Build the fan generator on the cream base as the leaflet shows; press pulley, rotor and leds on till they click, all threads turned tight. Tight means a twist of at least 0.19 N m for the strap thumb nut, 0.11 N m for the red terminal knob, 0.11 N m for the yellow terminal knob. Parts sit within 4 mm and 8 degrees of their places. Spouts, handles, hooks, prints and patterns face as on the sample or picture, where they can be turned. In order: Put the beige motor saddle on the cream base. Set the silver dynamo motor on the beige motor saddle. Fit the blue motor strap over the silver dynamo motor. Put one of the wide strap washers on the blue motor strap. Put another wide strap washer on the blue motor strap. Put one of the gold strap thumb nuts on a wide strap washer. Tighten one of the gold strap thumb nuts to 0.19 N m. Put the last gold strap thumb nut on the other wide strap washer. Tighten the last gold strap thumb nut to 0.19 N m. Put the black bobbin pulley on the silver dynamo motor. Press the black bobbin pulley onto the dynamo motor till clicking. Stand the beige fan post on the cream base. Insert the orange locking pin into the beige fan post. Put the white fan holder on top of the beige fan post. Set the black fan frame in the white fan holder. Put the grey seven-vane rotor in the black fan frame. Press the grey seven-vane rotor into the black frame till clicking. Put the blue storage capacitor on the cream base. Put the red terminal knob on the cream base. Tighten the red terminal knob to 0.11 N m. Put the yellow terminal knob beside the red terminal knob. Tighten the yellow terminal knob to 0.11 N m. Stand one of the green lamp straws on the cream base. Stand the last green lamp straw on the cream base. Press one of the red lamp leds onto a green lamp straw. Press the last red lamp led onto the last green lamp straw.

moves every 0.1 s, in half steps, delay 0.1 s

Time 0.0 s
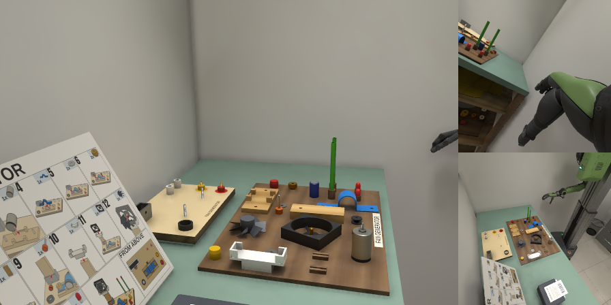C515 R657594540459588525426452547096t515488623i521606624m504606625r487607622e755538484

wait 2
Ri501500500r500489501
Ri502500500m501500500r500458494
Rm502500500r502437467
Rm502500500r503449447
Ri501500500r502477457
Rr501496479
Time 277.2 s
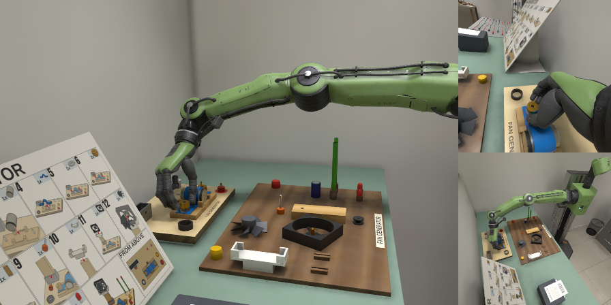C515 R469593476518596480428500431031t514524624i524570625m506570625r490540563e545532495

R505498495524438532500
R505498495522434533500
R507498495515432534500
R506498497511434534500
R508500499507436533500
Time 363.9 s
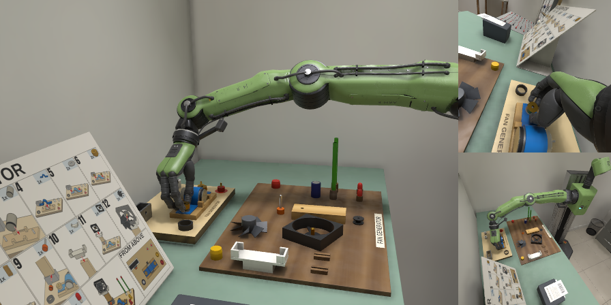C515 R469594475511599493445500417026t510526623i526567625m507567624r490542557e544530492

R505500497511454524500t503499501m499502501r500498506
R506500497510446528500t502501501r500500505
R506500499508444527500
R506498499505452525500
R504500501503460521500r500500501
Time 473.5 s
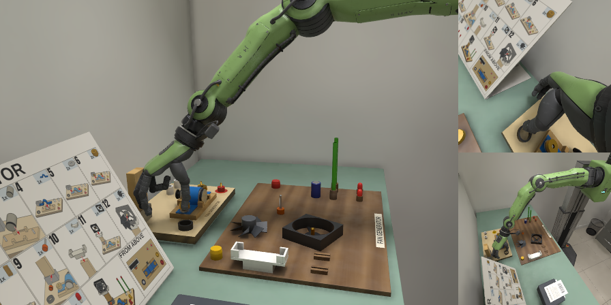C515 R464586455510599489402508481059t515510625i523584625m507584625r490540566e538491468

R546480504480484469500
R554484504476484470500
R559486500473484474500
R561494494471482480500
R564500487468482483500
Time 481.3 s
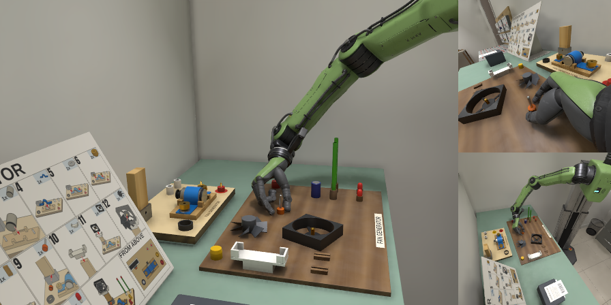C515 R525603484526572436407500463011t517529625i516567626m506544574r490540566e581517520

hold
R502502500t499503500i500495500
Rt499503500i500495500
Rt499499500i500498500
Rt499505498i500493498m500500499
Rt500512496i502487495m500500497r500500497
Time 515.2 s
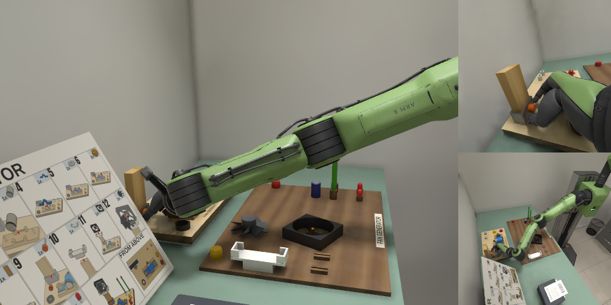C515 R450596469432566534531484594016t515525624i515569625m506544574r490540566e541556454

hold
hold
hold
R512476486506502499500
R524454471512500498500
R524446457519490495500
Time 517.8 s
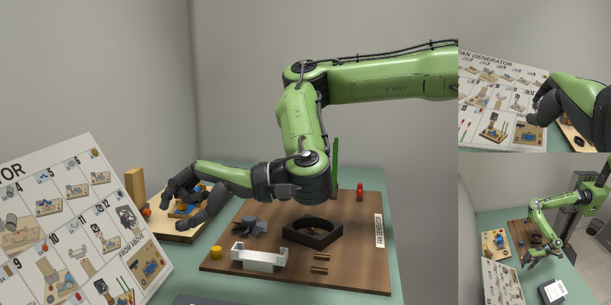C515 R475570401428568488433436538016t515525624i515569625m506544574r490540566e537525465

R538500431509464493500
R542502433511462493500
R544504433511462493500
R543506435511462491500
R545506438509464491500
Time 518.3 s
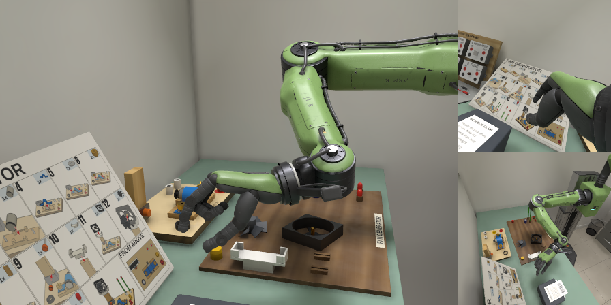C515 R486571383439574472422438508016t515525624i515569625m506544574r490540566e535517461

R545508442509464491500e496476483
R545508442511462493500e497472479
R544510444511462493500e499472480
R544510446511462491500e497468475
R541510449511464491500e499468478
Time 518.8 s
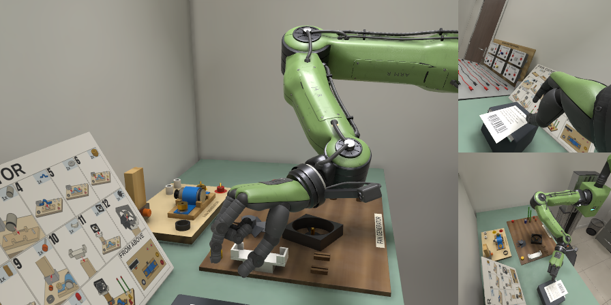C515 R498573368455581462420445476016t515525624i515569625m506544574r490540566e534509455

R539508453511464491500e499470478
R537508455513462492500
R534506458511462491500
R532506462511464491500
R529504466511464493500
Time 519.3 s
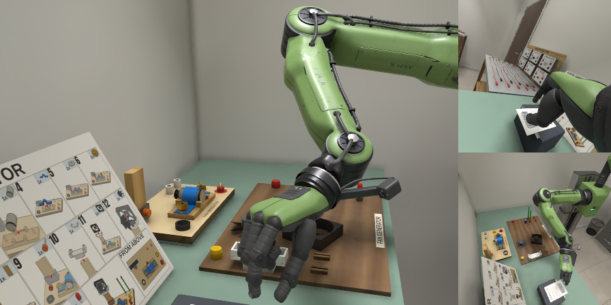C515 R509576355477588460431456442016t515525624i515569625m506544574r490540566e535502449

R527502469511462493500
R526502473511462493500
R525502479511464493500
R528502486511464493500
R528502490511464493500
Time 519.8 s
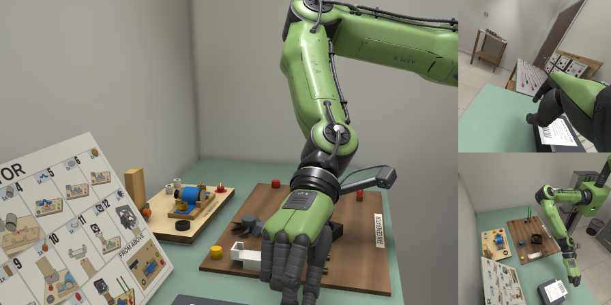C515 R517577349494593465452467419016t515525624i515569625m506544574r490540566e535497446

R527500494513462494500
R527500498513462496500
R526500500512464498500
R526502504514464498500
R525500506516464498500
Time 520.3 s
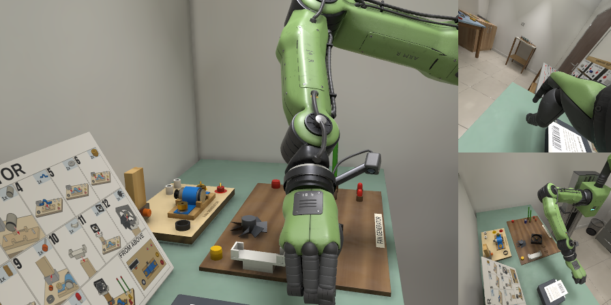C515 R523577349506597475478477405016t515525624i515569625m506544574r490540566e536493441

R523500507514464500500
R521498509514464500500
R521496511514464500500
R519496511514466500500
R517496510512472500500
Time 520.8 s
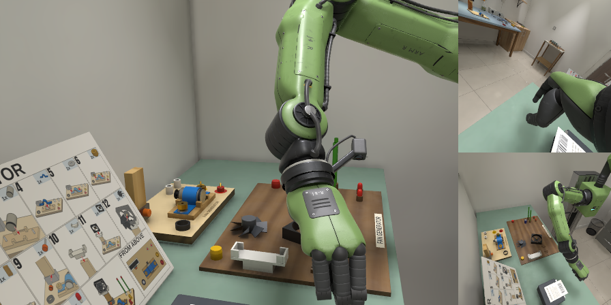C515 R529577352512599491510490401016t515525624i515569625m506544574r490540566e538488434

R511496508508478499500
R507498505504488501500
hold
hold
R500500500
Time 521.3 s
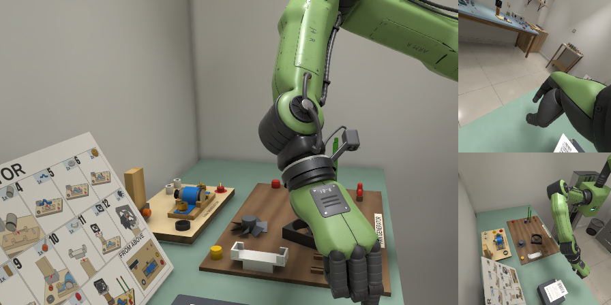C515 R532576354512599498522495403016t515525624i515569625m506544574r490540566e539486431

hold
Rt500496501i500505501m500500504
Rt500485502i502516502m499501520
Rt500472501i504528501m499522542
Rt500469498i507526499m499555545
Rt500477497i505519497m501554529
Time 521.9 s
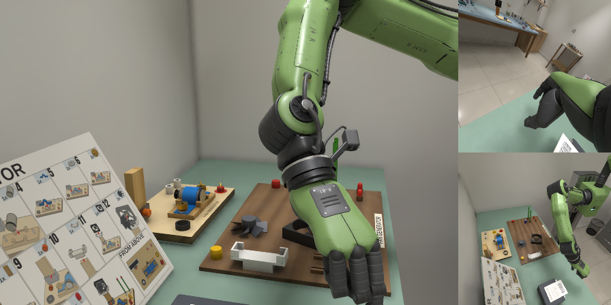C515 R531576354512599498522495403052t515505626i518591627m505553607r490540566e539486431

Ri505511497m501541508
Rm501518500
hold
hold
B500500492
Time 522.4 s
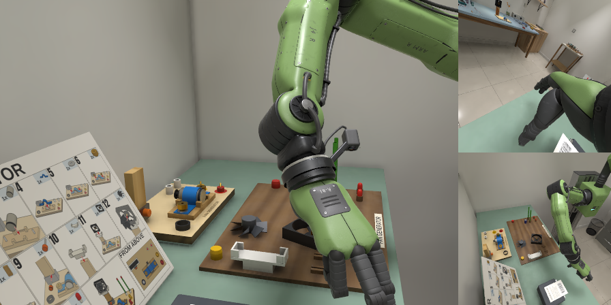C515 R531576354512599498522495403096t515488623i524606624m506606625r490540566e539486431

B500500478
R500500502 B500500461
B500500447
R497500504 B500500436
B500500428
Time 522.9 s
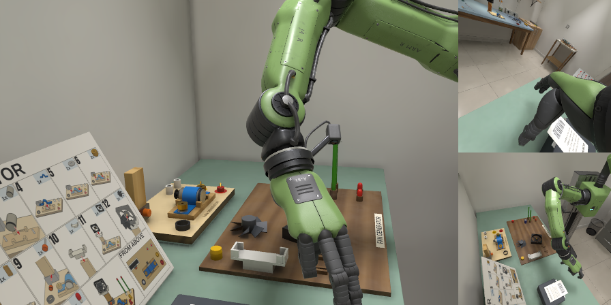C515 R523576370512599496511495401096t515488623i524606624m506606625r490540566e539486449

B500500425
B500500426
B500500429
B500500437
B500500449
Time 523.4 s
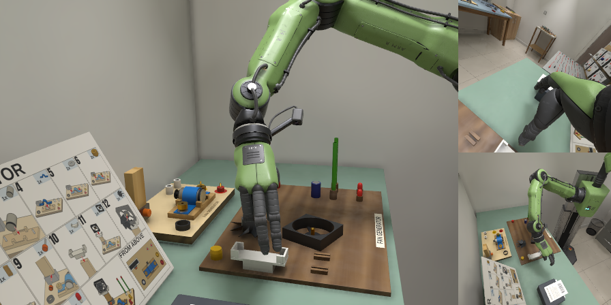C515 R510576409511599493484495401096t515488623i524606624m506606625r490540566e547486480

B500500463
B500500478
R503500496
hold
hold
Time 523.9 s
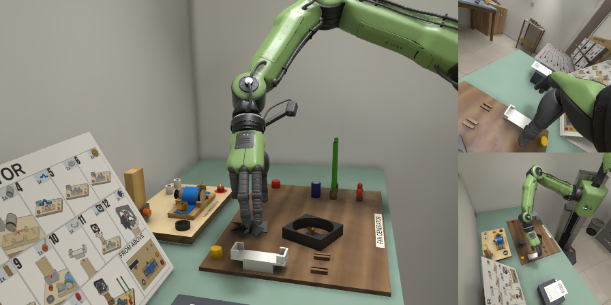C515 R509576424510599492475495403096t515488623i524606624m506606625r490540566e551486489

hold
hold
hold
R500508500e500508500
R500524500e500524500
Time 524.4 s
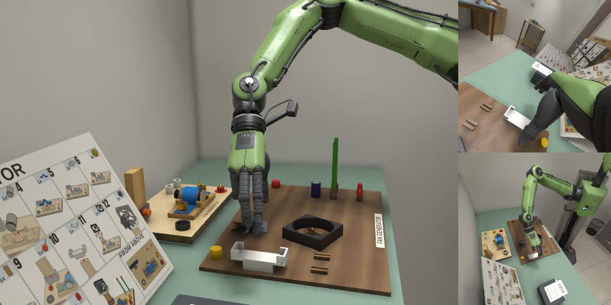C515 R509576423510599492475495403096t515488623i524606624m506606625r490540566e551487488

R500542500e500538500
R500550498e500546500
R500552498e500548500
R500544498e500546500
R498530498e502536500
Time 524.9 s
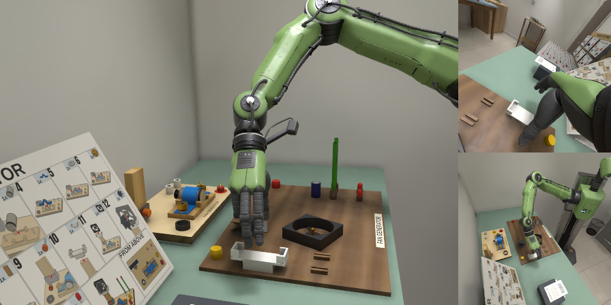C515 R509589423510599492475495403096t515488623i524606624m506606625r490540566e550498488

R498512500
R500502500
hold
hold
hold
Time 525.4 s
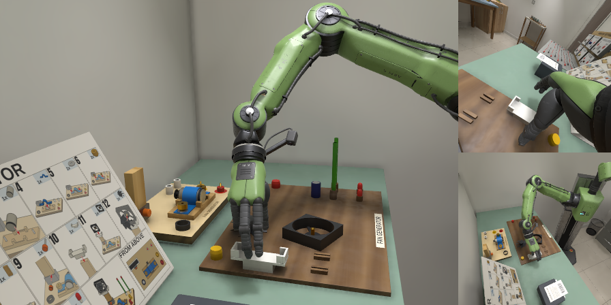C515 R509591423510599492475495403096t515488623i524606624m506606625r490540566e551501488

R500500500t500504501i500490502m500495500
R498498498t500511501i500483501m500488500
Rt500515501i500485501m500488500
Rt500513500i500489500m500488500
Rt500511500i500489500m500488500
R500500500500500500500t500511500i500495500m500488500
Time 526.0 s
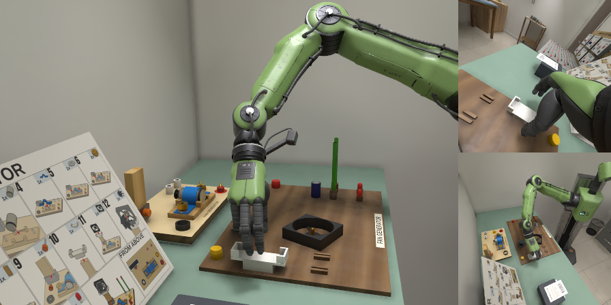C515 R508590423510599492475495403067t515505624i524585625m506589625r490540566e551500488

Rt500506500i500495500m501494500
Rt500504500i500497500m501495500
R500500500t500499500i500499500m500499500
Rt500505500i500498500m500497500r500500499
Rt500502500r500500501
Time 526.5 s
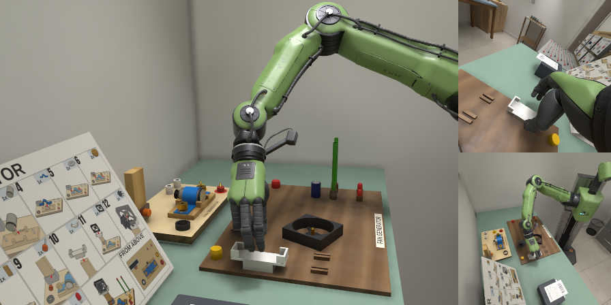C515 R508590423510599492475495403054t515512624i524580625m506581625r490540566e551500488

Rt500504500i500497500m500497500r501500500
R500500500t501500500i500499500m500499500r500500501
Rt500499500
R500506500502502502500t500499500i500501500
R500518498503504505500
R502530498505506507500
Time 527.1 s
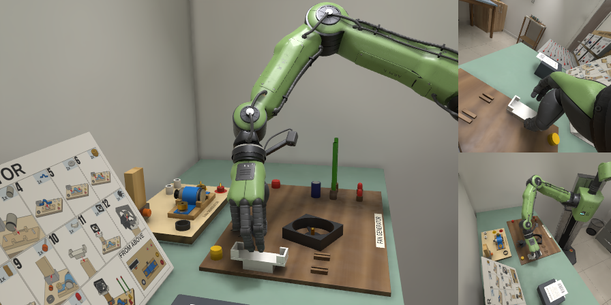C515 R508593423508600494473496404050t515514624i524579625m506579625r490540566e550501488

R502534498505506509500
R502532500507506509500
R502528498507506509500
R500522498505504507500
R500520498505504505500
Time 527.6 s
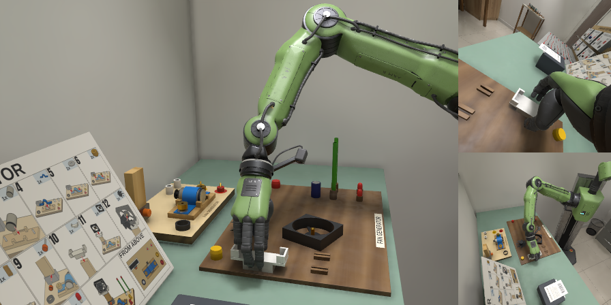C515 R508600423501600498469499405050t515514624i524579625m506579625r490540566e549502485

R500512498
hold
R502500500
Rt500504500i500496500m500495500
Rt500505500i500495500
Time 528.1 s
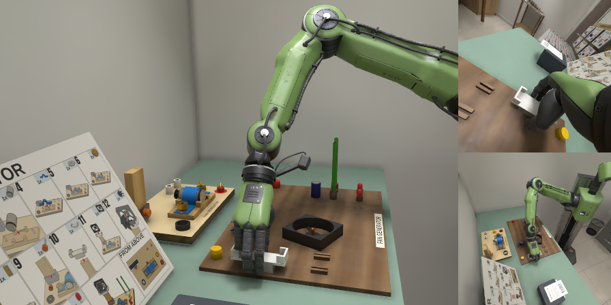C515 R508601423500600500468500405049t515515625i524578625m506578626r490540566e548502484

R500500500t500505500i500495500m500495500
Rt500505500i500495500m500495500
Rt500504500i500495500m500495500
Rt500504500i500495500m500495500
Rt500504500i500495500m500495500
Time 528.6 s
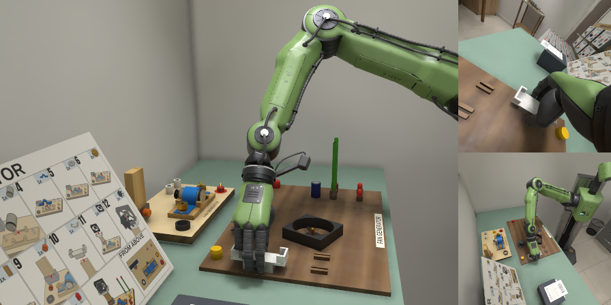C515 R508601423500600500468500405032t515522625i524569625m506569626r490540566e548502484

Rt500505500i500495500m500495500
Rt500505500i500495500m500494500
Rt500501500i500499500m500499500
Rt500510498i499496499m500496498r500500499
Rt501518495i499493497m499493496r500500497
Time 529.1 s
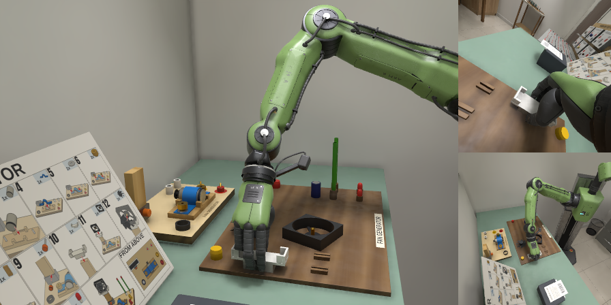C515 R508601423500600500468500405027t515524625i524566626m506566626r490540566e548502484

Rt502523493i498490497m499490496
Rr500500497
Ri499488497m500488496r500500497
hold
Rr500500497
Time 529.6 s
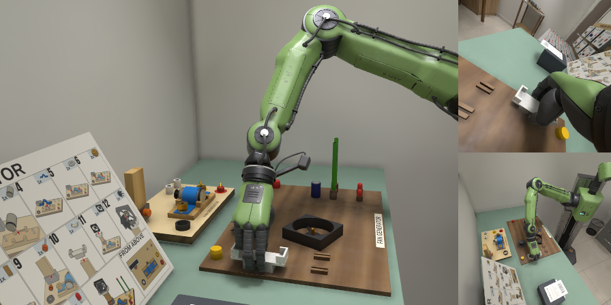C515 R508601423500600500468500405025t515526624i524566625m506566625r490540561e548502484

R500498500
R500492500500496500500i498489497r500501497
R502486500498490498500
R502482502498490498500
R500482502498490498500t502521494r500501498
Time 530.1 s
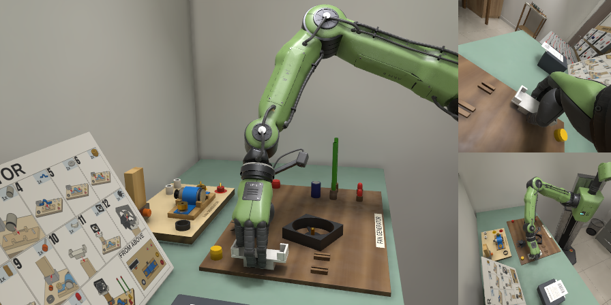C515 R509599423501600499473499404025t515526624i524566625m507566625r490541558e549501485

R500488500
hold
hold
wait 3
R500492500
R500480500e502484502
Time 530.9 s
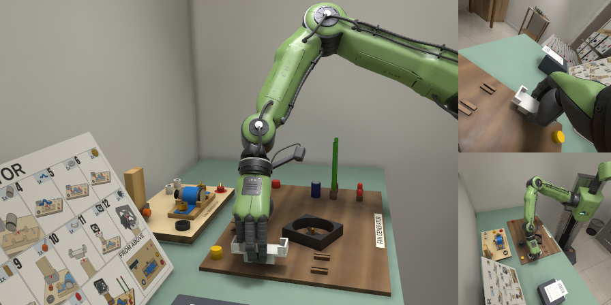C515 R509597423502600499476499403025t515526624i524566625m507565625r490542556e549500485

R500476500e502478502
R500484500
hold
hold
hold
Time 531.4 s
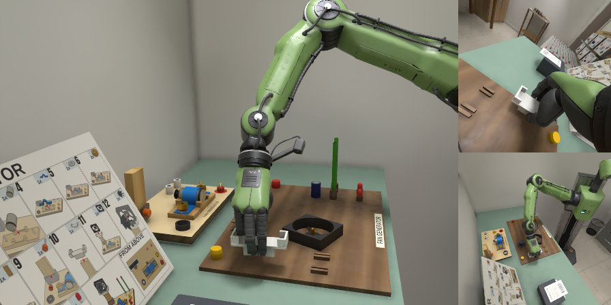C515 R508594423502600499476499403025t515526624i524566625m507565625r490542556e549497485

hold
R477484507495504507500
R447468515490508517500
R425456528484512524500
R418452537484514528500
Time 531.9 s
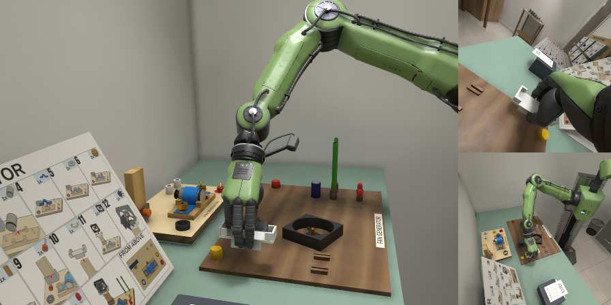C515 R499589426492599492472490405025t515526624i524566625m507565625r490542556e551499491

R415448545484516530500
R416448549484518530500
R420452551484520528500
R426458554484522528500
R432464555486526528500
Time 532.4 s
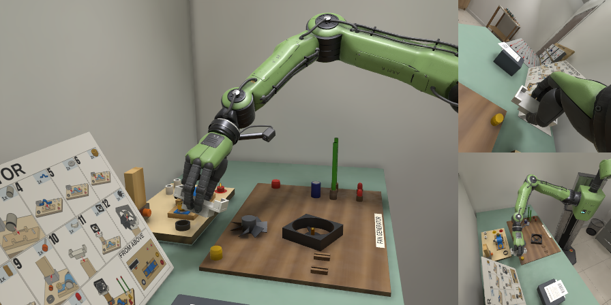C515 R477576438465592482462468413025t515526624i524566625m507565625r490542556e555507505

R440468556486528526500
R448474553488528525500
R453478550488530525500
R460478543489532523500
R466478538489532521500
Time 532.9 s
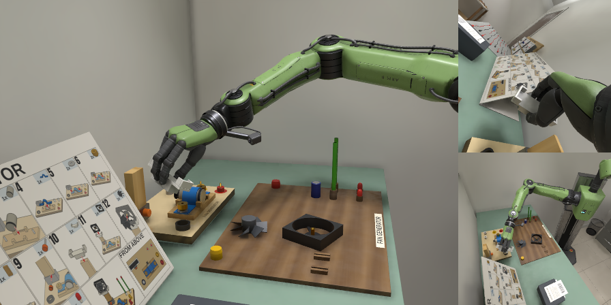C515 R462569452441580485450450430025t515526624i524566625m507565625r490542556e560519514

R471474534491532519500
R475470531493534519500
R477462531493534519500
R481456532491534519500
R483446536491534519500
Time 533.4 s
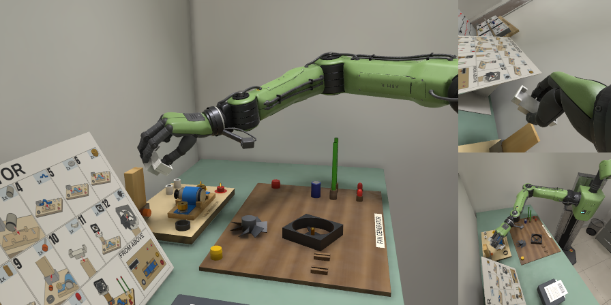C515 R455558462425567501441434453025t515526624i524566625m507565625r490542556e562529518

R487440538494534517500
R488432545494536517500
R489426549494536517500
R491422553494536515500
R492420559492536513500
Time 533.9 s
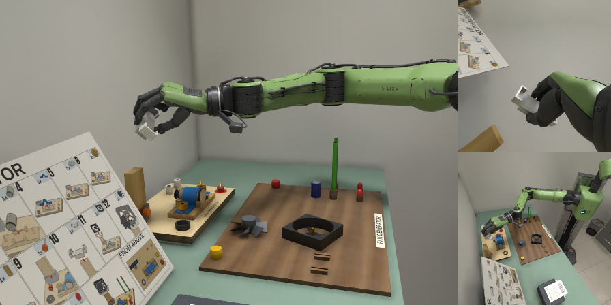C515 R452542474420557520440425474025t515526624i524566625m507565625r490542556e563536518

R495418562490536511500
R499418564489536509500
R505422565485536504500
R511428564484536500500
R517440555480532495500
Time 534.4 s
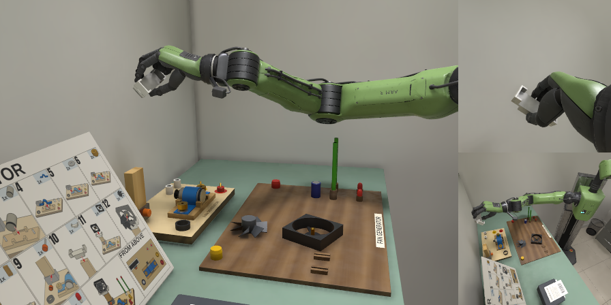C515 R452523491427557538440420503025t515526624i524566625m507565625r490542556e558547511

R516454543477526489500
R513476522474520482500
R506496501473514476500
R498514484473506474500
R487528474476502472500
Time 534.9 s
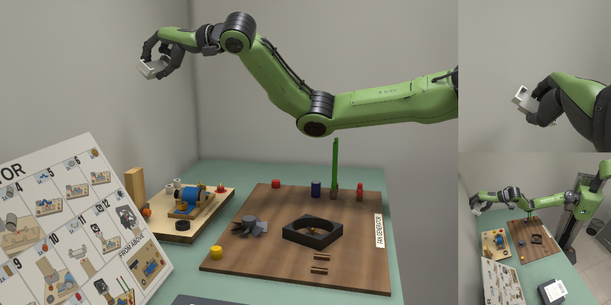C515 R454519494445576533429436530024t515526624i524566625m507565625r490542556e547549494

R478544469478498471500
R469558465480496469500
R463572462480494467500
R461584462480494467500
R463592462482494467500
